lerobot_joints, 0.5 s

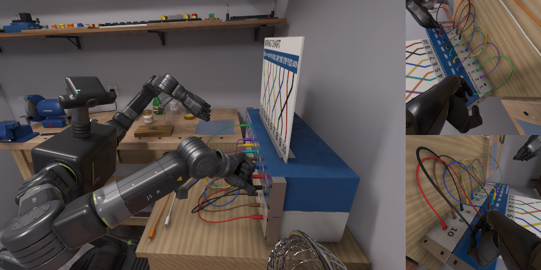R joints 126 47 -94 79 111 -50 -83, 699 -220 141, 79 -7 -60, -3 99 -16, 1, tips 17 35 106, 18 57 108, 7 46 63, -11 43 55, -22 42 50. L joints 152 48 -104 113 82 -77 -16, 540 229 196, 56 61 -56, -54 78 31, 12, tips 18 -27 107, 17 -66 108, 7 -44 74, -10 -40 66, -22 -39 60. Torso joints 136. Base. Camera 612 -694 513, -9 91 -41, 100 8 -4
{"right_j1.pos": 125.8, "right_j2.pos": 46.7, "right_j3.pos": -94.2, "right_j4.pos": 78.5, "right_j5.pos": 111.3, "right_j6.pos": -50.5, "right_j7.pos": -83.4, "right_grip.pos": 2, "right_thumb_x.pos": 16.6, "right_thumb_y.pos": 34.9, "right_thumb_z.pos": 106.3, "right_index_x.pos": 18.3, "right_index_y.pos": 57.0, "right_index_z.pos": 108.0, "right_middle_x.pos": 6.6, "right_middle_y.pos": 45.6, "right_middle_z.pos": 62.6, "right_ring_x.pos": -10.6, "right_ring_y.pos": 43.1, "right_ring_z.pos": 55.4, "right_little_x.pos": -22.1, "right_little_y.pos": 42.4, "right_little_z.pos": 50.3, "left_j1.pos": 152.4, "left_j2.pos": 47.8, "left_j3.pos": -104.4, "left_j4.pos": 113.0, "left_j5.pos": 81.6, "left_j6.pos": -76.9, "left_j7.pos": -16.2, "left_grip.pos": 13, "left_thumb_x.pos": 17.9, "left_thumb_y.pos": -27.5, "left_thumb_z.pos": 106.6, "left_index_x.pos": 17.3, "left_index_y.pos": -66.1, "left_index_z.pos": 107.8, "left_middle_x.pos": 6.6, "left_middle_y.pos": -43.6, "left_middle_z.pos": 73.8, "left_ring_x.pos": -10.2, "left_ring_y.pos": -40.1, "left_ring_z.pos": 65.9, "left_little_x.pos": -21.6, "left_little_y.pos": -38.9, "left_little_z.pos": 60.1, "t1.pos": 136.2, "forward.pos": 0.0, "left.pos": 0.0, "turn_left.pos": 0.0}

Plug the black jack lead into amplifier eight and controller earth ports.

{"right_j1.pos": 125.1, "right_j2.pos": 45.7, "right_j3.pos": -93.7, "right_j4.pos": 76.4, "right_j5.pos": 111.6, "right_j6.pos": -50.6, "right_j7.pos": -84.6, "right_grip.pos": 0, "right_thumb_x.pos": 19.4, "right_thumb_y.pos": 55.8, "right_thumb_z.pos": 93.4, "right_index_x.pos": 22.4, "right_index_y.pos": 38.9, "right_index_z.pos": 95.8, "right_middle_x.pos": 6.6, "right_middle_y.pos": 45.6, "right_middle_z.pos": 62.7, "right_ring_x.pos": -10.8, "right_ring_y.pos": 43.3, "right_ring_z.pos": 55.0, "right_little_x.pos": -22.2, "right_little_y.pos": 41.4, "right_little_z.pos": 51.3, "left_j1.pos": 152.3, "left_j2.pos": 47.8, "left_j3.pos": -104.5, "left_j4.pos": 112.9, "left_j5.pos": 81.6, "left_j6.pos": -76.9, "left_j7.pos": -16.2, "left_grip.pos": 13, "left_thumb_x.pos": 17.8, "left_thumb_y.pos": -27.4, "left_thumb_z.pos": 106.6, "left_index_x.pos": 17.2, "left_index_y.pos": -66.4, "left_index_z.pos": 107.7, "left_middle_x.pos": 6.6, "left_middle_y.pos": -43.7, "left_middle_z.pos": 74.0, "left_ring_x.pos": -10.2, "left_ring_y.pos": -40.0, "left_ring_z.pos": 66.0, "left_little_x.pos": -21.3, "left_little_y.pos": -38.9, "left_little_z.pos": 59.9, "t1.pos": 136.2, "forward.pos": 0.1, "left.pos": 0.0, "turn_left.pos": 0.0}
